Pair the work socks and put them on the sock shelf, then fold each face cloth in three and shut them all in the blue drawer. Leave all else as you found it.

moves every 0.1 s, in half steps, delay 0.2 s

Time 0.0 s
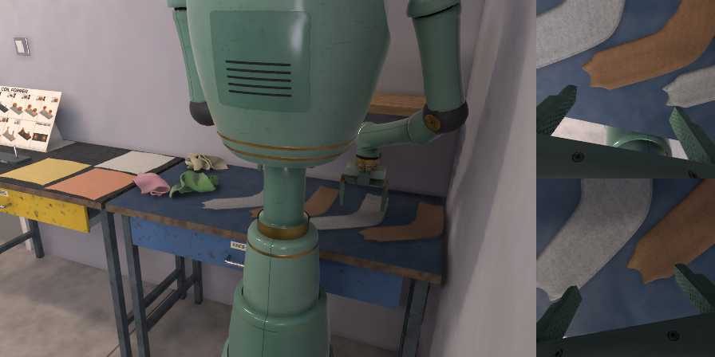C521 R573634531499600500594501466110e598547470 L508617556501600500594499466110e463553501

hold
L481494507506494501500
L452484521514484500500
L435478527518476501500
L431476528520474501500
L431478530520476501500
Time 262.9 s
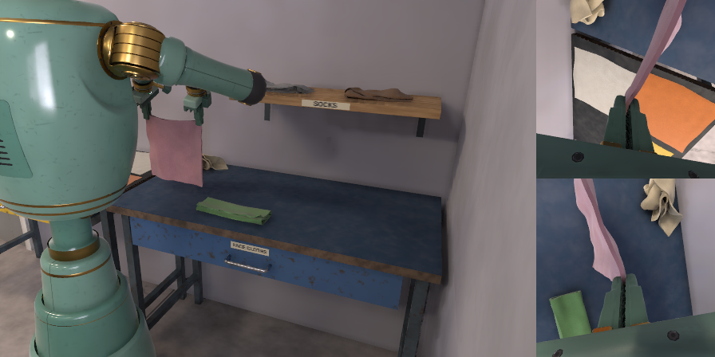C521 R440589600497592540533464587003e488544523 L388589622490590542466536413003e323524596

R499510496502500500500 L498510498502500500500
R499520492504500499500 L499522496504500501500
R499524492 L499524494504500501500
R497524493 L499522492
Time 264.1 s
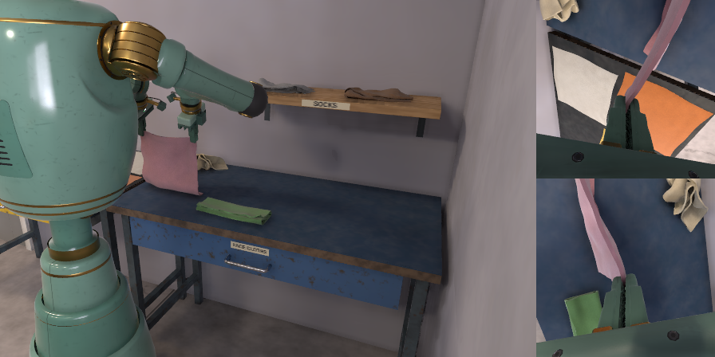C521 R436603590496592538533465588003e489551517 L385603611489591541466535413003e322531595

R486526468496500501500 L487526466494500501500
R487526466494500501500 L485528465496500501500
R489526466496500501500 L487528466496502501500
R489526466496500501500 L488528470496502501500
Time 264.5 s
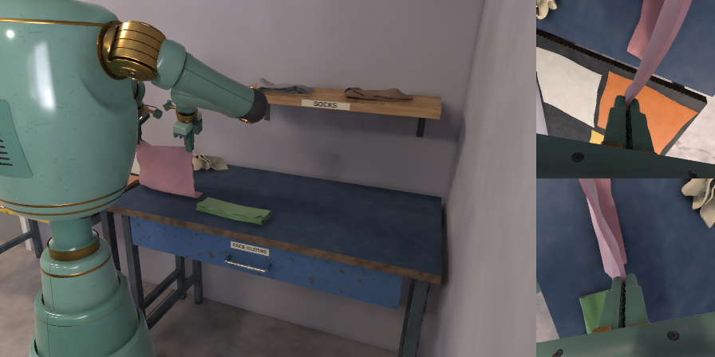C521 R434608584495593536534468588003e489554514 L382608605489592537466532411003e321534595

R488528468495500503500 L488528470494500501500
R488530470493500503500 L488528470494500501500
R488530472494500501500 L488528472494500501500
R488530472494500501500 L490528470494500501500
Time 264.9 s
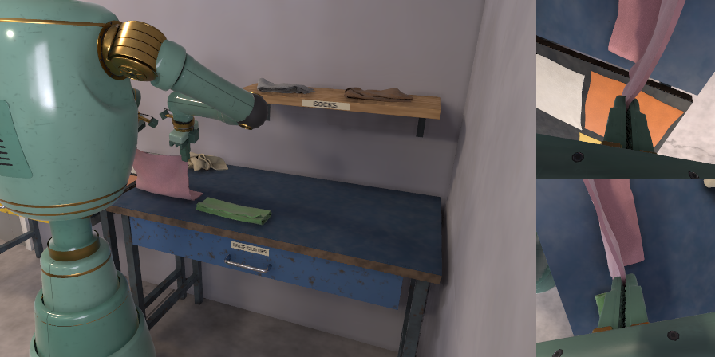C521 R431615575493595532535473590003e489557511 L379615597488593533465528410003e321538594

R488530470 L488530470494500501500
R490530470495500503500 L488530470494500501500
R488530468493500503500 L488528470494500501500
R488530470494500501500 L488528470494500501500
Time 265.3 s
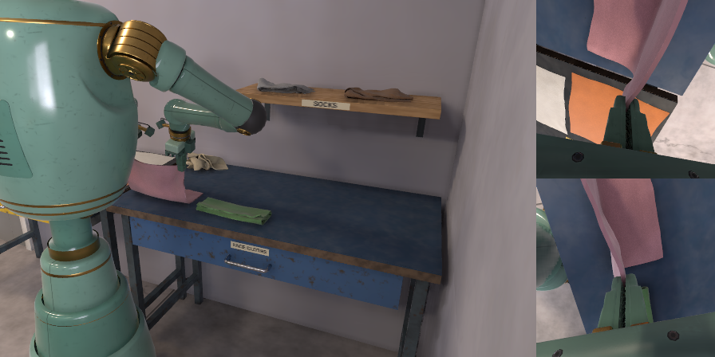C521 R428622569492596528535476591003e489561509 L377622591487595529465523409003e320542593

R488530470494500501500 L488530470496500501500
R488528470493500503500 L488530470496500501500
R488530470 L488530470494500501500
R488530470496500501500 L488530470494500501500
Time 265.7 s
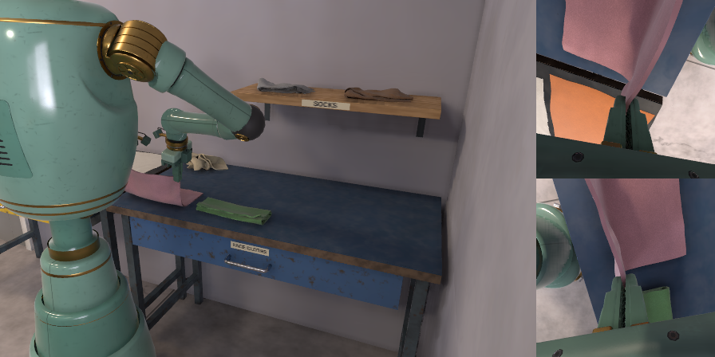C521 R426629563491597523535481592003e488564506 L374629584486596525465519408003e320546591

R488530470493500503500 L486530472494500501500
R490526474493500503500 L486526474494500501500
R494516483 L492516483
hold
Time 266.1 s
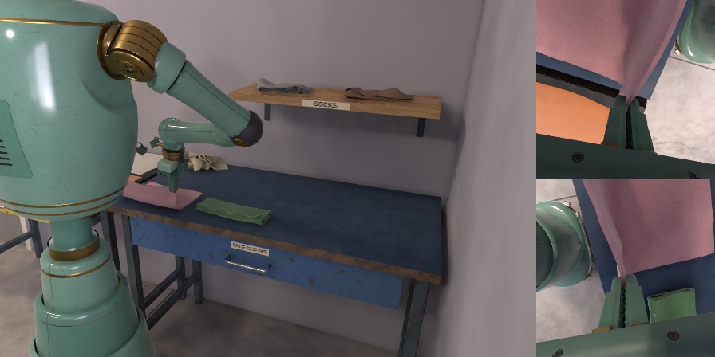C521 R423636556489597519536486592003e486567503 L371636578485597521465515408003e319551589

hold
hold
hold
R506502513490500503500 L504500515489500505500
R512502526479498505500 L510502530479502507500
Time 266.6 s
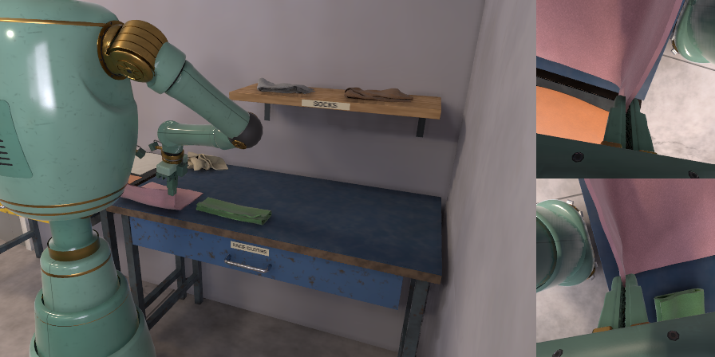C521 R423637555488598518536487593003e486568502 L371637577485597520465514407003e319553589

R516500533475498504500 L513504536475502506500
R517502533477500505500 L513504534475500504500
R514508528477500507500 L512508530475498504500
R512516526477500507500 L510516526477500507500
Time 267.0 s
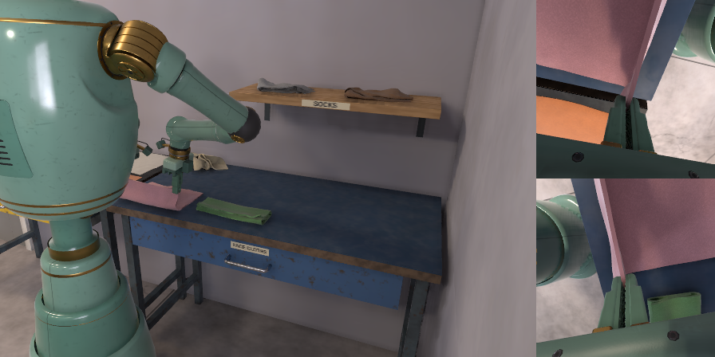C521 R426638560486599504535502594003e485566508 L373638583481598505464498407003e320551589

R512520528477500507500 L508520527477500507500
R510520526477500507500 L508522527477500505500
R507524521479500505500 L507524523479500505500
R506528515481500503500 L504528517481500505500
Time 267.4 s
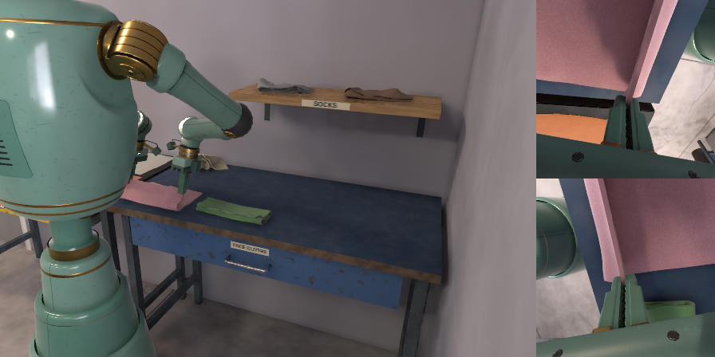C521 R428641566480597485534521592003e479565517 L375642589476596487465479409003e325553588

R506530511484500502500 L506530515483498504500
R506530511486498502500 L504528513485498504500
R503518507490500501500 L503516508
R500504500496500499500
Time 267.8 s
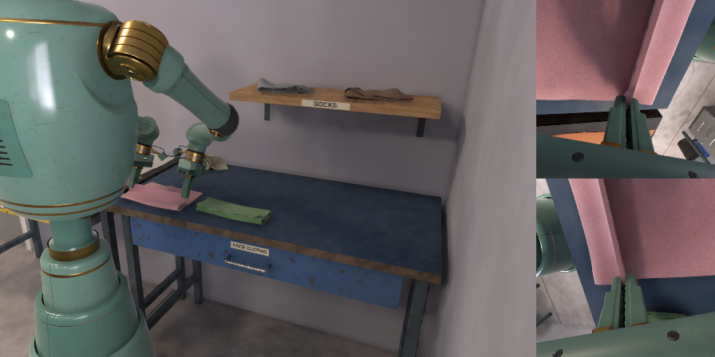C521 R430648570477593472533535588003e469567524 L377648593473592472466464413003e334559584

L498500500
R500500498 L498500500500500500500
hold
hold
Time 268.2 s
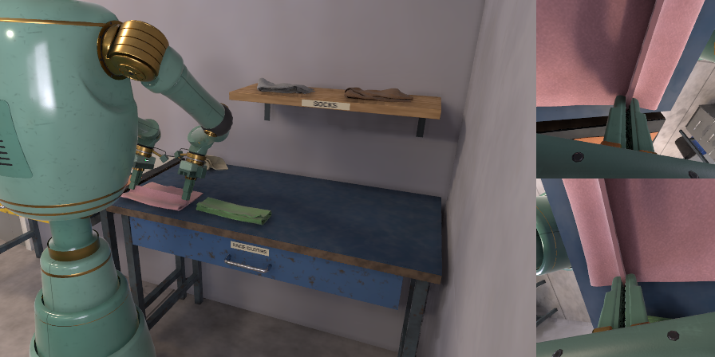C521 R430649570477592469533538587003e465567527 L377650593472591471467462414003e337560582

hold
hold
L498498500
hold
hold
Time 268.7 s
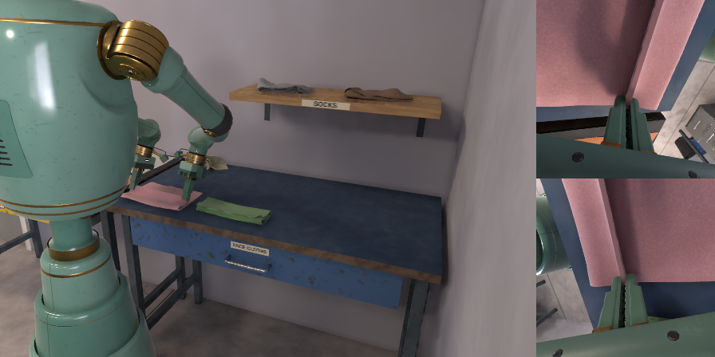C521 R430649570477592469533538587003e465567526 L377650593472591470467462414003e337560582

hold
R502498498500500500525 L498500500500500500525
hold
hold
R498500500
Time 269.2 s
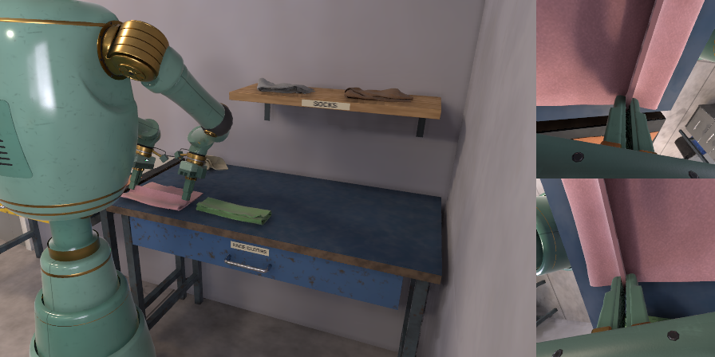C521 R430649570477592469533538587017e465567526 L377650594472591470467462414005e337560582

hold
hold
hold
R503484510506500499500 L507482509503500494500
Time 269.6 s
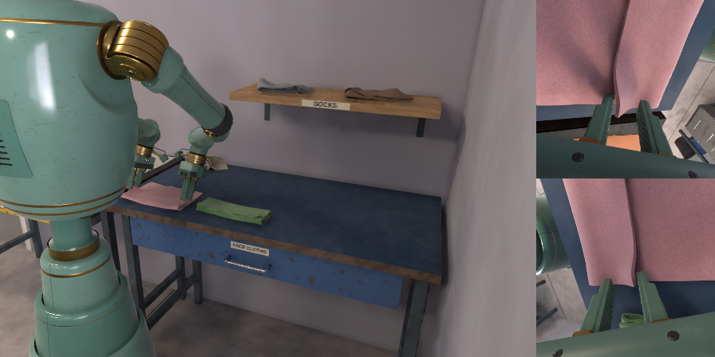C521 R430649570477592468533538587028e465567526 L376650594472591470467462414028e337560582

R505468521510502497500 L513466522508498489500
R506462525510502497500 L514462526508496487500
R506466525510500497519 L512466526508496487519
R506480529515500492500 L514478528512498484500
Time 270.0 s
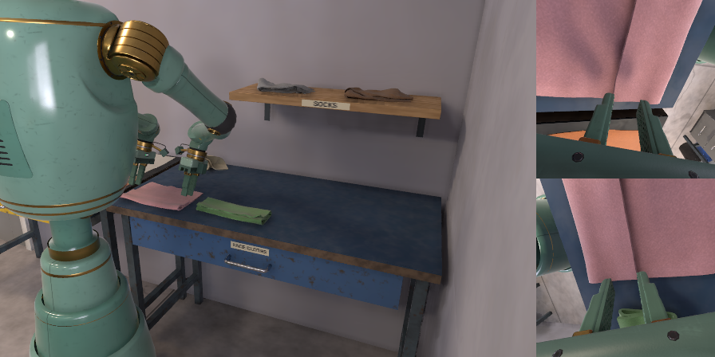C521 R431645573478594473534533588028e467566526 L378645597477594473466467412028e334558584

R508494531520502489500 L514492528515500480500
R512498532522502487500 L516496531517502478500
R511498534522504487500 L517496533519502479500
R509496534522502487500 L517498533519500479500e473494506
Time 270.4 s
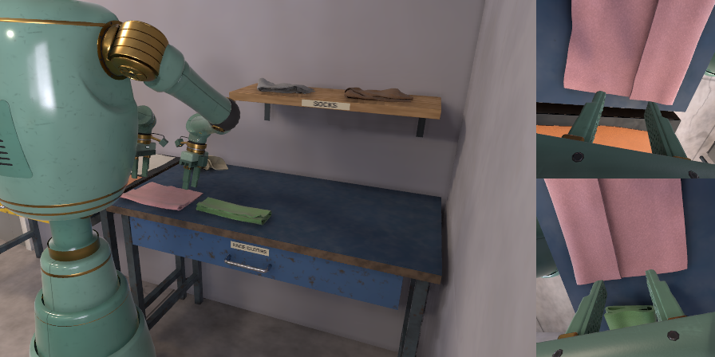C521 R432642579482597483536522591047e470563526 L381642602489597481463478410047e328555587

R510496532522502487500 L514498532517500480500
R505498519513502492500 L507496521512502488500
hold
hold
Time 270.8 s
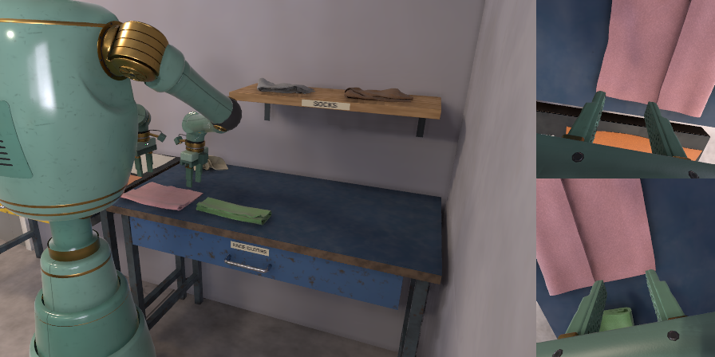C521 R435641587492600500539503592047e471563526 L385641610504600495461497408047e322554588

hold
hold
R501520504 L500526502500498500500
R505540509 L501550504
R505548511500500498500 L503558507
